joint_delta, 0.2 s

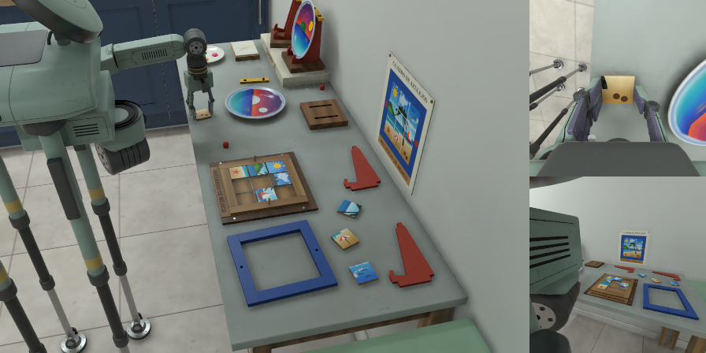R joints -115 98 80 114 79 96 78, 466 366 23, 0 0 -100, 98 19 0, 51. Torso joints 592. Base. Camera 360 -1109 959, 16 75 -64, 98 -22 0

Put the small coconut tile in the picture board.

R502517474493474517503491 B500500500
